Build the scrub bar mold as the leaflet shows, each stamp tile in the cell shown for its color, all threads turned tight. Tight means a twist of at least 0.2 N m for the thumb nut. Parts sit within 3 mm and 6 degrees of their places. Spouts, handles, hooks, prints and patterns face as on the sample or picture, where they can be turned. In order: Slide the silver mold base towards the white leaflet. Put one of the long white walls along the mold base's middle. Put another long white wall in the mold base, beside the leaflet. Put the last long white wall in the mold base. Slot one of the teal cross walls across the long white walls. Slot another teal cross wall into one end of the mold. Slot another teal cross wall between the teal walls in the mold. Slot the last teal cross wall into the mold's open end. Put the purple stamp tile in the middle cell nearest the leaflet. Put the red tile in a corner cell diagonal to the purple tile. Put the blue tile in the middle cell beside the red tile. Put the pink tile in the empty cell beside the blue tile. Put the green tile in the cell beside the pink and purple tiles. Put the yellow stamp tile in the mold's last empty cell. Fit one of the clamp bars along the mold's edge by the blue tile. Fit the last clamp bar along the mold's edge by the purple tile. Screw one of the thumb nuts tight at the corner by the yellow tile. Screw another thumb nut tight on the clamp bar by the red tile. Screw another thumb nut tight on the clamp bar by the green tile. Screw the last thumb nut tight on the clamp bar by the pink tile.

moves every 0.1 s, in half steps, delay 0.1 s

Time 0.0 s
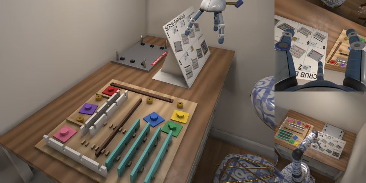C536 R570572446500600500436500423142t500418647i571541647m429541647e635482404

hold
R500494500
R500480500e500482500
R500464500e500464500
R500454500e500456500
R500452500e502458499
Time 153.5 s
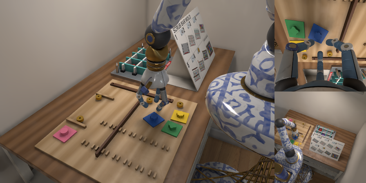C536 R514616385500600501440499580038t500473646i523513646m477513646e551482364

R501522487498496500500
R500512498
R500502500500500500500
hold
hold
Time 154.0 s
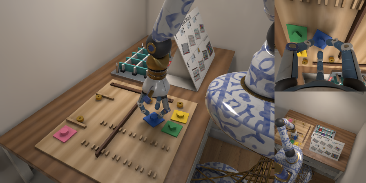C536 R515620382500600500438500578038t500473646i523513646m477513646e548485363

R498512500
R496522501
R496522501
R499516502
R500508500500498500500
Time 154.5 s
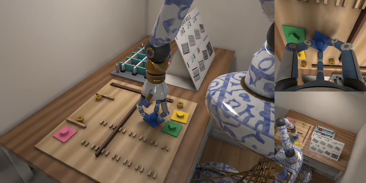C536 R514624382500600500438500578038t500473646i523513646m477513646e545487364

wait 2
Rt500502500i498499500m502499500
Rt500504500i496498500m504498500
Rt500504500
Rt500504500i496498500m504498500
Rt500504500i496498500m504498500
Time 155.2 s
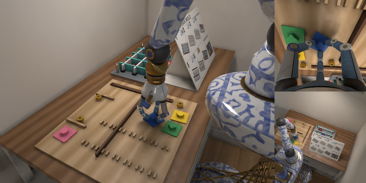C536 R514625382500600500437500578031t500476646i520512646m479512646e544488364

Rt500504500i496498500m504498500
Rt500504500i496498500m504498500
Rt500501500i499499500m501499500
Rt500506497i492495496m508495496
Rt500511494i485491491m515491491
Rt500515493i481489489m519489489
hold
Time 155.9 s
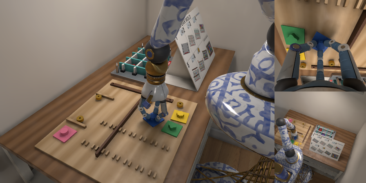C536 R514625382500600500437500578022t500481646i517510646m483509646e544488364

Rt500513494
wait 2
R500482502
R500462508
R499446529498496500500
R495440557498494500500e530472514
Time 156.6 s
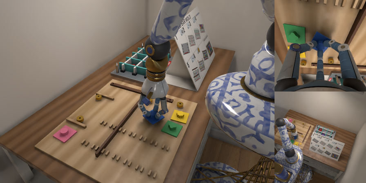C536 R514621383500600500437500578021t500481646i516509646m484509646e547485364

R492448580500492498500e516482525
R491462593501490498500e501492541
R487474604500488500500e493502549
R488482606500488500500e486510553
R488488606502488500500e484514553
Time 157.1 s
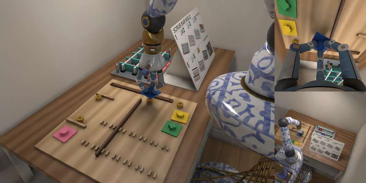C536 R512608405500600499431501572021t500481646i516509646m484509646e551481373

R487492604500488500500e480518554
R489494603500488500500
R490496605500488502500
R488498606502488501500
R488498606502488501500
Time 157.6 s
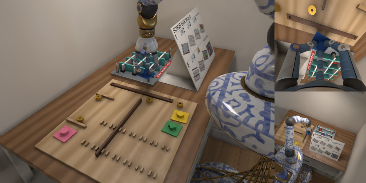C536 R508606435501600498423502563021t500481646i516509646m484509646e545487390

R488500606500488500500
R488500606500490500500m518491490
R488500606502488501500
R490498605502488501500
R489500603500488502500
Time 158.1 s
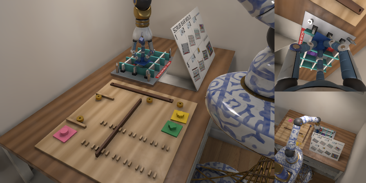C536 R505606464501600498416502554021t500481646i516509646m484509646e541498408

R488504597500488502500
R491510584502492501500
R492516563502494501500
R495520538
R498520519500498500500
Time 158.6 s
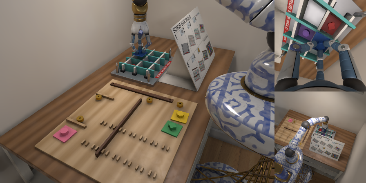C536 R502609489501600498411502546021t500481646i516509646m484509646e542515426

R499512506
R500504500502500501500
hold
hold
hold
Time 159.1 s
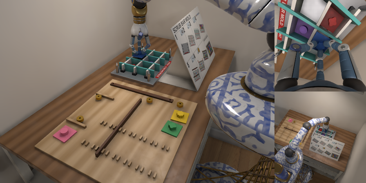C536 R502612491501600498411501545021t500481646i516509646m484509646e542518428

R500504500
R498508500500502500500
R498510500
R500510500
R502508500
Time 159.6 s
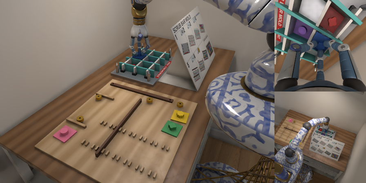C536 R501613491501600498411501546021t500481646i516509646m484509646e541519428

R502508500
R500510500e493508497
R500510500
R500508498
R500510498
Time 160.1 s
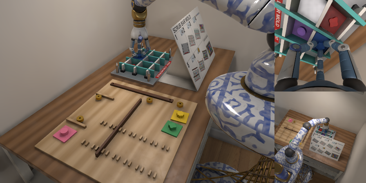C536 R502616491501600498411501546021t500481646i516509646m484509646e540521428

R500510500
R500510500
R500508500
R500508500
hold
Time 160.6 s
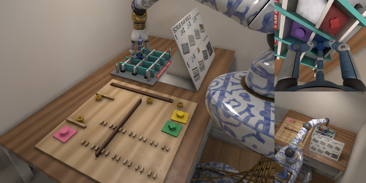C536 R502619491501600498411501546021t500481646i516509646m484509646e540522428

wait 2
Rt500507497i491495495m509495495
R500498500t500501500i499500500m501500500
Rt500499500i501500500m499500500
R500496500t500498500i501501500m499501500
R500496500t500498500i502501500m498501500
R500496500t500498500
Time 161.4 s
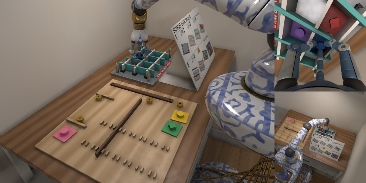C536 R502619491501600498411501546025t500479646i518510646m482510646e540522428

R500496500
Ri501501500m498501500
Rt500499500i502501500m498501500
Rt500499500
R500496500
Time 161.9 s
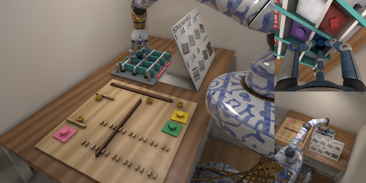C536 R501618491501600498411501546030t500477646i520512646m480512646e540522428

R502480500t500499500
R498466492t500497500i502501500m497501500
R480472459t500497500
R462484427500502500500t500497500i502501500
R454494410m499501500
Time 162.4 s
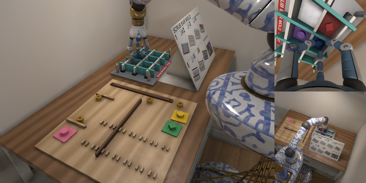C536 R499613485500600498411501546035t500474646i522513646m478513646e540517425

R451498405498502500500
R449500403498502500500
R449498403500502500500e477484436
R451498403500502500500e479486435
R451500405500502502500e482490441
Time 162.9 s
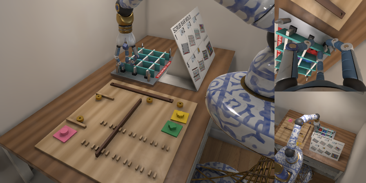C536 R485612458500600499412501548037t500473646i523513647m477513646e534510408

R451500405
R451498403498504500500
R451498405
R451500405500502500500
R451500403
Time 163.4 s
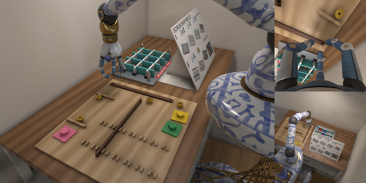C536 R471612431499600499414500550037t500473646i523513647m477513646e529508392

R449500403500502502500
R451500405
R451500405498502500500e488522447
R451500403
R451504403500502502500
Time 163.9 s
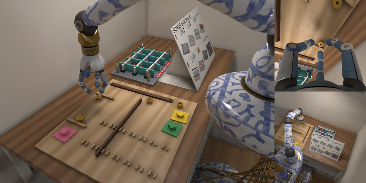C536 R457612404499600499415499552037t500473646i523513647m477513646e526512377

R451504405
R451504405500502502500
R451510407
R452514411498502500500
R459516423499502502500
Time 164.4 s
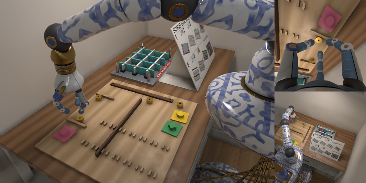C536 R443614377498600500416498554037t500473646i523513647m477513646e522523366

R467518440
R479518462
R490520482
R496512493
hold
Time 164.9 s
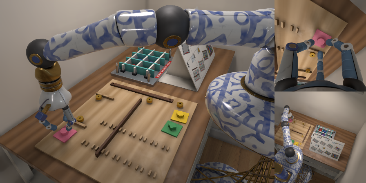C536 R437619365497600500416498554037t500473646i523513647m477513646e519539365

hold
hold
hold
R499514502500498500500
R497528503502496500500
R496528501
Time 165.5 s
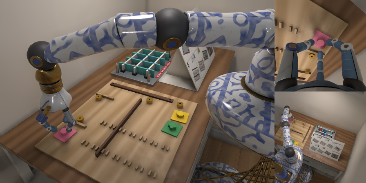C536 R437622365497600500416498553037t500473646i523513647m477513646e519540365

R498522500
R500512500
hold
hold
Rt500502500i498499500m502499500
Rt500504500i496498500m504498500
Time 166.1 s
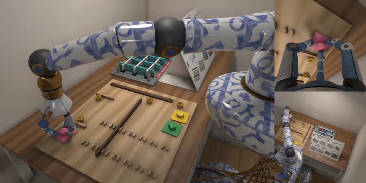C536 R437626365497600500415497553037t500473646i523513647m477513646e518545366

Ri496498500
Rt500504500i496498500m504498500
Rt500504500i496498500m504498500
Rt500504500i496498500m504498500
Rt500504500i496498500m504497500
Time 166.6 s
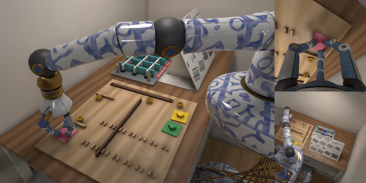C536 R437626365497600500415497553025t500479646i518510647m482511646e518545366

Rt500499500i499500500m504497500
Rt500504498i493496497m506496497
Rt500510495i486492492m513493492
Rt500514494i483490490m515492491
Rt500510496i487493493m512494494
Rt500510496
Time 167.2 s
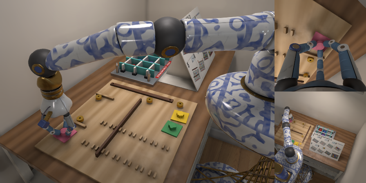C536 R437626365497600500415497553021t500481646i516509646m485509646e518545366

Ri487492493m512493494
Rm513493493
R500496500t500511496
R500480502t500511495i486491492
R504462507t500512495m514492492
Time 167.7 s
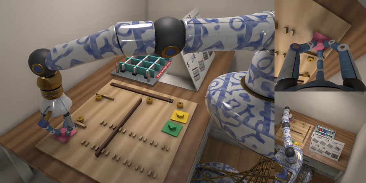C536 R436625365497600500415497553021t500481646i516509646m485509646e518545366

R514444525
R525434547i485490492m515492492
R539442569500498498500t500513494i484490491m516491491e519410504
R546456584t500514493i483489490m517491490e521420511
R548468589e522432522
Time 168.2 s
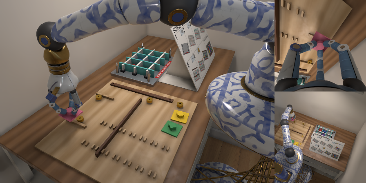C536 R443610378497600500415498552020t500481646i516509646m485509646e521525366

R551476593500498500500e519442528
R551484595
R549488595
R549492595501498498500
R549494595
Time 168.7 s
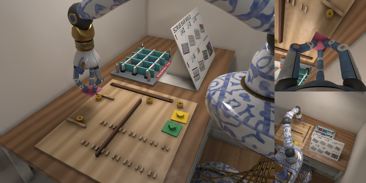C536 R456605404497600499414498551020t500481646i516509646m485509646e527509374

R551496595
R551498595
R549500593500498498500
R549500593
R549500595e510498545
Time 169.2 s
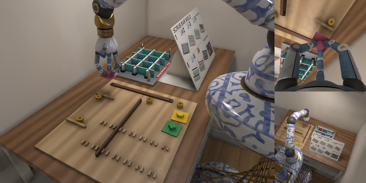C536 R470605430498600499413499549020t500481646i516509646m485509646e531504388

R551498595502498500500
R551500593
R549500595
R549500595
R551500593500498500500
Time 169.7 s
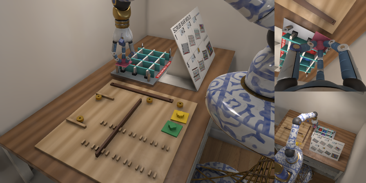C536 R484605457498600499413499548020t500481646i516509646m485509646e534504402

R549500593
R549502595502498500500
R551504595e513532556
R549504593
R548508591502498500500
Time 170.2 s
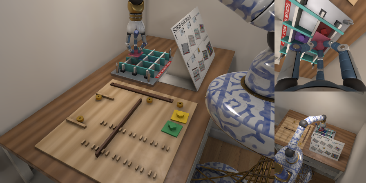C536 R498605484499600499412499547020t500481646i516509646m485509646e539510419

R548510589m516490491
R540514575500498500500
R530516559
R519518539
R511516522
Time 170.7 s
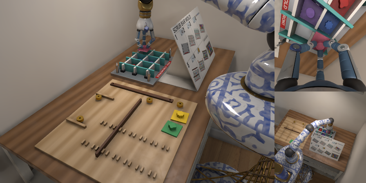C536 R509609504499600499411500546020t500481646i516509646m485509646e546523435

R504510507
hold
hold
R500498500
hold
hold
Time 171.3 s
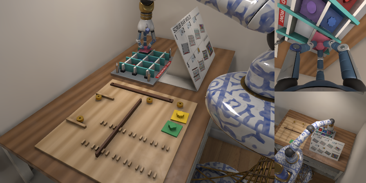C536 R510611506499600499411499546020t500481646i516509646m485509646e547525437

R500502500
R499506502498500500500
R499510502
R499510502498500499500
R498508500
R500510500
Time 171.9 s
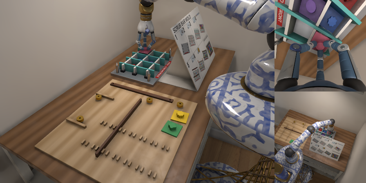C536 R509613506499600498411500546020t500481646i516509646m485509646e548528438

R500510500
R500508500
R500508500
R500508500
R500508500
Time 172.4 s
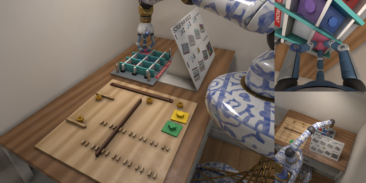C536 R509616506499600498411501546020t500481646i516509646m485509646e548530439

R500508500i484488490
R500510500
R500510500
R500510500
R502506500
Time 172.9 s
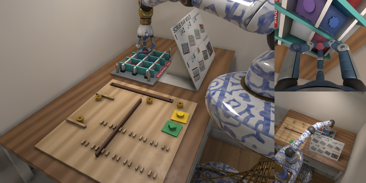C536 R509618506499600498411501546020t500481646i516509646m485509646e547532439

R502502500
R500500500
hold
hold
hold
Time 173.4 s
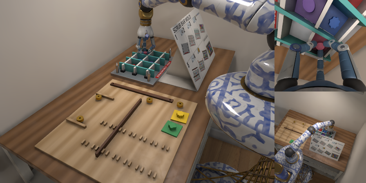C536 R509619506499600498411500546020t500481646i516509646m485509646e547532439

Rt500509496i489493494m509494495
R500498500t500501499i498499499m502499499
R500496500t500499500i501500500m499500500
Rt500499500i501501500m499501500
R500496500t500498500i501501500m499501500
R500494500t500498500i502501500m498501500
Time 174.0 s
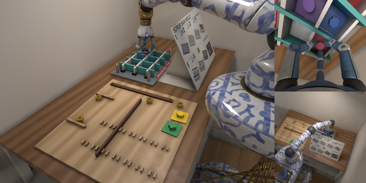C536 R509619506499600498411500546024t500479646i518510647m483510646e547532439

Rt500498500
Ri502501500m497501500
Rt500499500i502501500m497501500
Rt500499500i502501500
R500496500i501501500
R500482500
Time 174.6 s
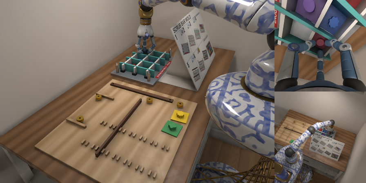C536 R509618506499600498411500546030t500477646i521511646m480511646e547532439

R502468500
R502468500
R500474500
R500486500
hold
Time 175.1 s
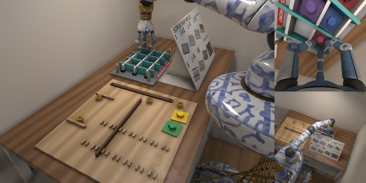C536 R509612506499600498411500546031t500476646i521512647m480512646e548528439

hold
hold
B500496500
B500487500
B500476500
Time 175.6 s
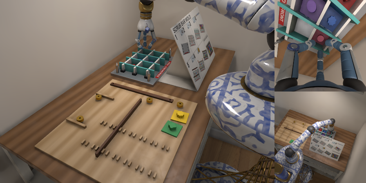C536 R510611507499600498411501546031t500476646i521512647m480512646e548528439

B500472500
B500477500
hold
hold
hold
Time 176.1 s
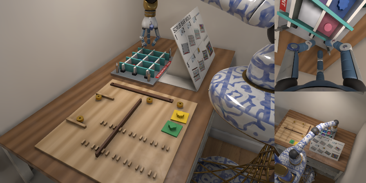C536 R515611517499600497411501546031t500476646i521512647m480512646e554528449

hold
hold
hold
hold
hold
